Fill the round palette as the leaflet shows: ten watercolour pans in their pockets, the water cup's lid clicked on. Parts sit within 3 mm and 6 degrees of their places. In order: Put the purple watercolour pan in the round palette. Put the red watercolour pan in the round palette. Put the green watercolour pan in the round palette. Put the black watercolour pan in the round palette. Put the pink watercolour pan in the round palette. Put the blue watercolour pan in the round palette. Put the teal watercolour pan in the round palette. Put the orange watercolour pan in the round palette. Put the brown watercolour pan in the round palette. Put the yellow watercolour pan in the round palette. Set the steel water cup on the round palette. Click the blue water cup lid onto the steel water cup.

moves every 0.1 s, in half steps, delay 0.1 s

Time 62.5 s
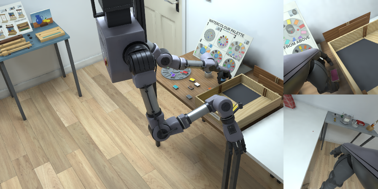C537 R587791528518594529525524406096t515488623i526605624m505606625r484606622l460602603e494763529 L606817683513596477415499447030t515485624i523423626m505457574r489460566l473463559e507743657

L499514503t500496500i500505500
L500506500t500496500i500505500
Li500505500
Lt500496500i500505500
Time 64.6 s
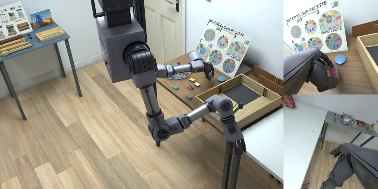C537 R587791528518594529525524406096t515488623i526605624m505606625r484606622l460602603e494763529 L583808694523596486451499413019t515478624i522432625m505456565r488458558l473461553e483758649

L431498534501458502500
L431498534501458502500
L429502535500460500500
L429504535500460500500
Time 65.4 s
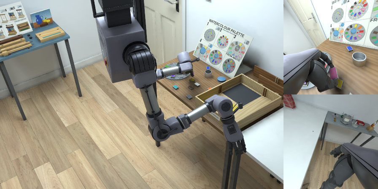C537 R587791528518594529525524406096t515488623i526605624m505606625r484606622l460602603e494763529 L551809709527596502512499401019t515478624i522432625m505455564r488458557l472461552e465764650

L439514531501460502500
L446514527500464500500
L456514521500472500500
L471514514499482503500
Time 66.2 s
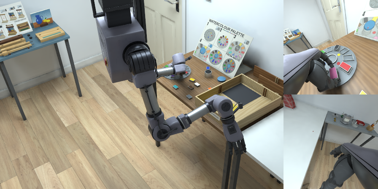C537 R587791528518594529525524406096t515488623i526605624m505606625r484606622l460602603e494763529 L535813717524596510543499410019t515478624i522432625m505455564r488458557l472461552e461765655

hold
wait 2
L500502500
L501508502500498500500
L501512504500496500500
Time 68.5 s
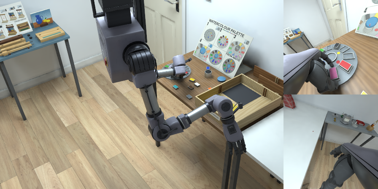C537 R587791528518594529525524406096t515488623i526605624m505606625r484606622l460602603e494763529 L535817718524597511545499411031t515485624i523424626m505456567r488459560l473461555e461764655

L504470501503506501500t500499500m500500505r500501505
L511476502506516504500m500501504l500501502
L521482506507526508500t500499500
L530484509510532509500
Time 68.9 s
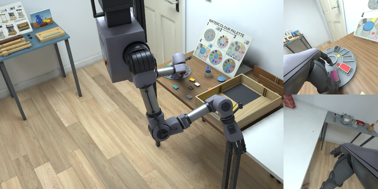C537 R587791528518594529525524406096t515488623i526605624m505606625r484606622l460602603e494763529 L537811718522597511538502408030t515485624i523423626m505457573r489460565l473462559e461764655

L534486512512534511500
L535490511512536511500
L535492511510536511500
L535494511510536511500
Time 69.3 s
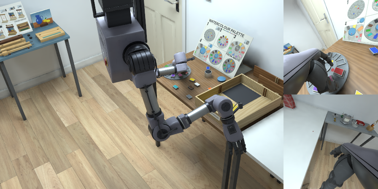C537 R587791528518594529525524406096t515488623i526605624m505606625r484606622l460602603e494763529 L544809721518597514513511402030t515485624i523423626m505457574r489460566l473463559e464764656

L535494511512536511500
L535496509512536511500
L535496511512538511500
L535496511512536511500
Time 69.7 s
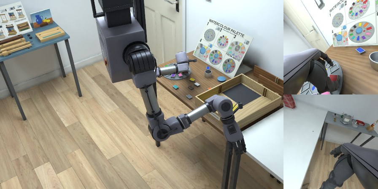C537 R587791528518594529525524406096t515488623i526605624m505606625r484606622l460602603e494763529 L551808723513598517486519403030t515485624i523423626m505457574r489460566l473463559e466763658

L535498511510536511500
L535500511510536511500
L535500511510536511500
L535500509511536509500
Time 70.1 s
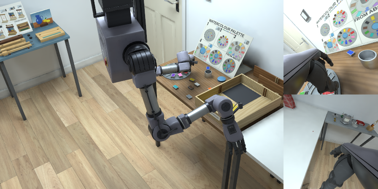C537 R587791528518594529525524406096t515488623i526605624m505606625r484606622l460602603e494763529 L558808726509597522460524411030t515485624i523423626m505457574r489460566l473463559e469762661

L535500509512536511500
L534500512512536511500
L535502511510536511500
L533504510510536511500
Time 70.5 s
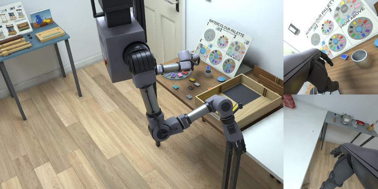C537 R587791528518594529525524406096t515488623i526605624m505606625r484606622l460602603e494763529 L565808728508596528437526427030t515485624i523423626m505457574r489460566l473463559e472761665

L535504509510536511500
L535504511510536511500
L535504511510536509500
L535506511511538509500
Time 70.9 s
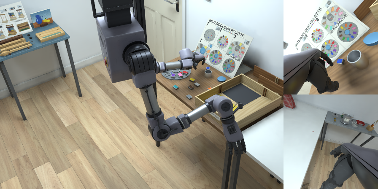C537 R587791528518594529525524406096t515488623i526605624m505606625r484606622l460602603e494763529 L573809731507594533418525448030t515485624i523423626m505457574r489460566l473463559e477759668

L533508510512536511500
L533508510510536511500
L533508510510536511500
L534510512510536511500
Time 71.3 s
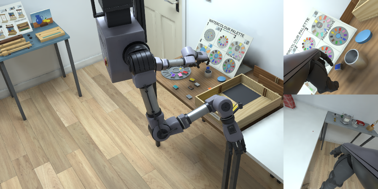C537 R587791528518594529525524406096t515488623i526605624m505606625r484606622l460602603e494763529 L579810733509592537407521470030t515485624i523423626m505457574r489460566l473463559e482757671

L533514510510534511500
L530514509510534511500
L523514507510528509500
L516514505506520506500
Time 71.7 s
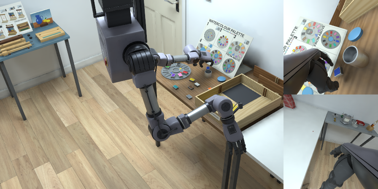C537 R587791528518594529525524406096t515488623i526605624m505606625r484606622l460602603e494763529 L586813735512590542401513498030t515485624i523423626m505457574r489460566l473463559e491750676

L510512503503512503500
L505506503
hold
hold
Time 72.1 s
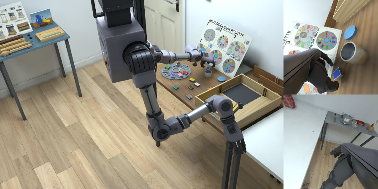C537 R587791528518594529525524406096t515488623i526605624m505606625r484606622l460602603e494763529 L588815736513589544401512506030t515485624i523423626m505457574r489460566l473463559e494748677

hold
L500510500t500498500i500502500
L500520500t500495500i499505500
L500520500
L500514500t500496500i499505500
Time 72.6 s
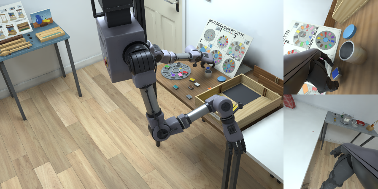C537 R587791528518594529525524406096t515488623i526605624m505606625r484606622l460602603e494763529 L588817736513589543401511506026t515482624i523426626m505457574r489460566l473463559e496747677

Lt500497500i499505500
Lt500497500i499505500
Lt500496500i499505500
Lt500496500i499505500
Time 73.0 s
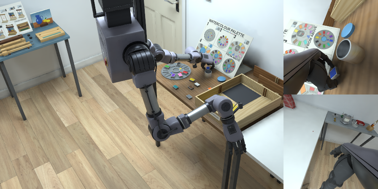C537 R587791528518594529525524406096t515488623i526605624m505606625r484606622l460602603e494763529 L588818736513589543401512506019t515478624i522432626m505457574r489460566l473463559e496747677

Lt500496500i499505500
Lt500496500i499505500
Lt500496500i499506500
Lt500496500i499506500
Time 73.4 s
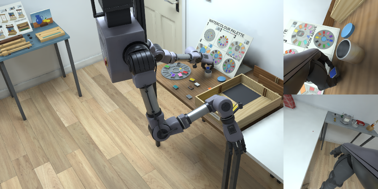C537 R587791528518594529525524406096t515488623i526605624m505606625r484606622l460602603e494763529 L588819736513589543401512506012t515474624i522437626m505457574r489460566l473463559e496747677

Lt501498500i500504499
L500498500t501493498i499507497m500500498r500500498l500499498
L500486500m500500497r500500497l500500497
L496472499500502500500t501490498i499509497m500500497
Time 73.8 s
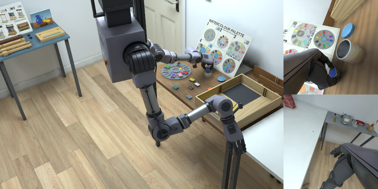C537 R587791528518594529525524406096t515488623i526605624m505606625r484606622l460602603e494763529 L588818736513589543401511506011t515474624i522439626m505457573r489460565l473462558e496747677

L480466498500508500500m500500497r500500497l500500498
L457470498500516500500m500500497r500500497l500500498
L428476493500524500500m500500497l500500498
L405478488500530500500m500500497r500500497l500500498
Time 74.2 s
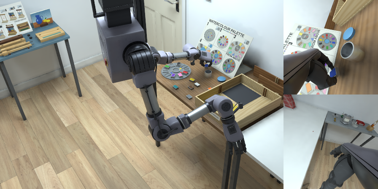C537 R587791528518594529525524406096t515488623i526605624m505606625r484606622l460602603e494763528 L583812735516589543402511514010t514473624i522439626m505457569r489460561l473462555e481754679

L394482485500532500500
L392486486498532501500m500500497r500499498l500499499
L392492488498530501500
L392494488498530501500
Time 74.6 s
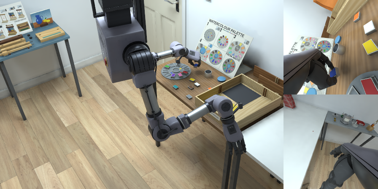C537 R587791528518594529525524406096t515488623i526605624m505606625r484606622l460602603e494763528 L562808732525589538407511535010t514473624i522439626m505457566r488459558l473462553e454758686

L392500488498532501500m500499499r500499499l500499499
L392502488498532501500
L395506489498530501500
L395508489498530501500
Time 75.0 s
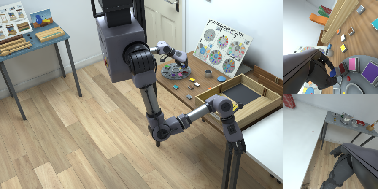C537 R587791528518594529525524406096t515488623i526605624m505606625r484606622l460602603e494763528 L540808729532589532417511554010t514473624i522439626m505456564r488458557l473461552e430749698

L401512489498530501500
L411516492497528499500
L433518495497522499500
L453516499498514501500
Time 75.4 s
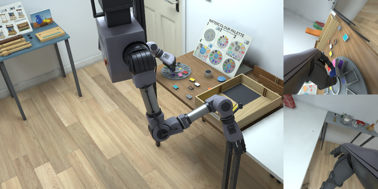C537 R587791528518594529525524406096t515488623i526605624m505606625r484606622l460602603e494763528 L521810726538589525429511570010t514473624i522439626m505456564r488458557l472461552e416734709

L475512500
L487510500
L494506502500502500500
L498502501
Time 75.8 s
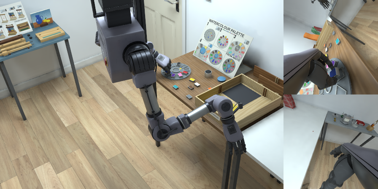C537 R587791528518594529525524406096t515488623i526605624m505606625r484606622l460602603e494763529 L516813725539589523432511573010t514473624i522439626m505456564r488458557l472461552e415732710

hold
hold
hold
L502502499500496500500
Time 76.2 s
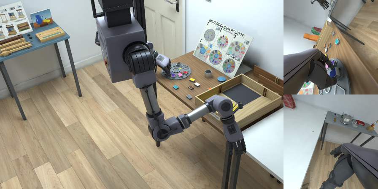C537 R587791528518594529525524406096t515488623i526605624m505606625r484606622l460602603e494763529 L516813725539589522433511573010t514473624i522439626m505456564r488458557l472461552e415732711

L502506499500492500500
L501510497498490501500
L502512499
L502512499t503491498
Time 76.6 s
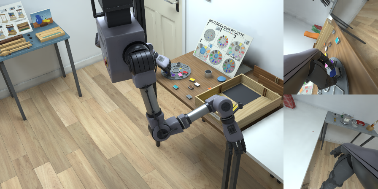C537 R587791528518594529525524406096t515488623i526605624m505606625r484606622l460602603e494763529 L516815725538589524429512570010t514473624i522439626m505456564r488458557l472461552e415735708

L500510500
hold
hold
hold
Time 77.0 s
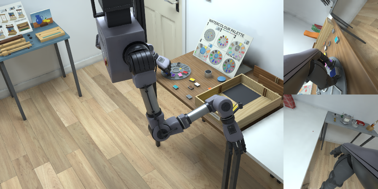C537 R587791528518594529525524406096t515488623i526605624m505606625r484606622l460602603e494763529 L516816725538589524429512570010t515473624i522439626m505456564r488458557l472461552e415736707

L500502500t501496499i500504499
Lt500501500i500499500
hold
Lt500501500i500499500
L500502500t500501500
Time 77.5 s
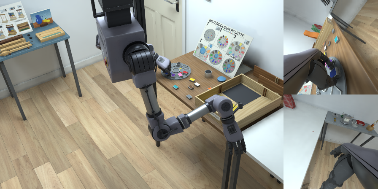C537 R587791528518594529525524406096t515488623i526605624m505606625r484606622l460602603e494763529 L516816725538589524429512570013t514474624i522438626m505456564r488458557l472461552e415736707

Lt500502500i500499500
Lt501506500i501494500m500500501r500500501l500500501
L500498500t501509500i501488499m500501505r500501504l500501504
L500484500t501511500i502485499m500500506r500501505l500501505
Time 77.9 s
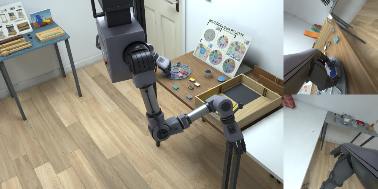C537 R587791528518594529525524406096t515488623i526605624m505606625r484606622l460602603e494763529 L516816725538589524429512570018t515478624i522434626m505456565r488458558l473461553e415736707

L501470496t500512500i501488500m500500506r500501506l500501505
L502464482503502497500t500506500m500500505r500501505
L509468463505504496500t500502500m500500504l500501502
L515476434504506494500t500498500
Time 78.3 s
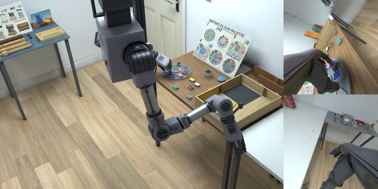C537 R587791529518594529525524406096t515488623i526605624m505606625r484606622l460602603e494763529 L516810723539589525430511570036t515489624i523421626m505456572r489460564l473462558e412732709

L522484410506508494500r500500501l500500501
L525494399506508494500
L527504398506508494500
L524516408506508492500
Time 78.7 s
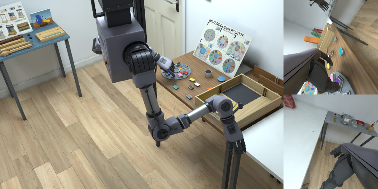C537 R587791528518594529525524406096t515488623i526605624m505606625r484606622l460602603e494763529 L521808705544586526434511574034t515487624i523420626m505456574r489460566l473462559e411745692

L520524417506508494500
L516530435504506494500
L512532454503504497500
L507522477
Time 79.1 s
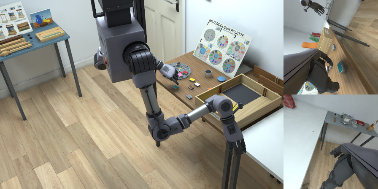C537 R587791528518594529525524406096t515488623i526605624m505606625r484606622l460602603e494763529 L526813689549583527438511578034t515487624i523420626m505456574r489460566l473462560e414755672

L503508490
hold
L499500498
hold
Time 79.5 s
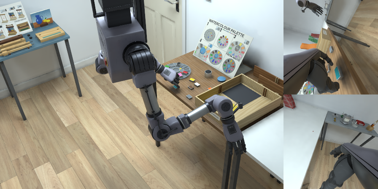C537 R587791528518594529525524406096t515488623i526605624m505606625r484606622l460602603e494763529 L526815687549583527439510578034t515487624i523420626m505456574r489460566l473462560e415756670

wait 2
L500512500t500497500i500504500
L499520498499500498500t500496500i500505500
L499520498t500496500i500505500
L500514500t500496500i500506500
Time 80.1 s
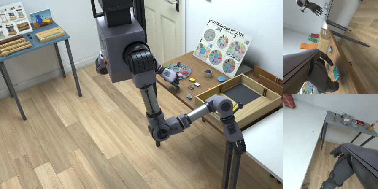C537 R587791528518594529525524406096t515488623i526605624m505606625r484606622l460602603e494763529 L526817687550583527439511578029t515484624i523424626m505456574r489460566l473462560e416757669

L500508500t500496500i500506500
Lt500496500i500506500
Lt500496500i499506500
Lt500495500i499506500
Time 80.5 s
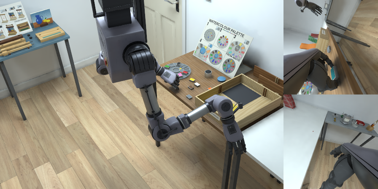C537 R587791528518594529525524406096t515488623i526605624m505606625r484606622l460602603e494763529 L526819687550582527439511578022t515481624i522431626m505456574r489460566l473462560e416757669

Lt500499500i500502500
Lt501495499i500505498m500500499r500500499l500500499
Lt501493499i499506498m500500497r500500497l500500497
L500496500t501495499i500504499
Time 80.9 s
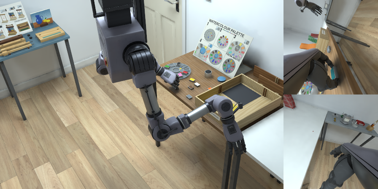C537 R587791528518594529525524406096t515488623i526605624m505606625r484606622l460602603e494763529 L526819687550582527439511578020t514480625i522433626m505456573r489460565l473462559e416757669

L501484502t501494499i500505499m500500497r500500497
L499472504500498500500m500500497r500499498l500499498
L496466514500488500500r500499498
L494468525500478500500
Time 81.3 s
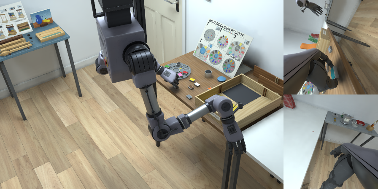C537 R587791528518594529525524406096t515488623i526605624m505606625r484606622l460602603e494763529 L526815687549583528438511577020t515479624i522433626m505456569r489459562l473462556e414756670

L489474544500468500500
L484478560500464500500
L483480569502460499500i500507498m500500499r500500499
L482484572502460499500t501494499l500500499
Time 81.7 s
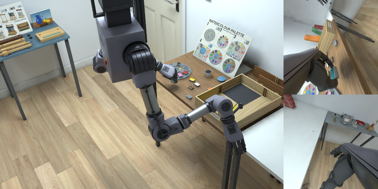C537 R587791528518594529525524406096t515488623i526605624m505606625r484606622l460602603e494763528 L523809698541583538422511561020t515479624i522433626m505456569r488459561l473461555e410753672

L483490569502460499500t501493499i499508498m500500498r500500498
L484494571502460499500t501491499m500500498r500499498l500499498
L484498571502460499500m500500498
L482502572502460499500m500500498r500499499l500499498
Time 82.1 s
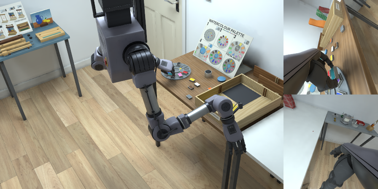C537 R587791528518594529525524406096t515488623i526605624m505606625r484606622l460602603e494763529 L519807713529583548408511537019t514479624i522433625m505456566r488458559l473461554e409751676

L484506571503460501500i499508498r500500499
L484510571503458501500
L486512566502460499500
L488516559502464499500
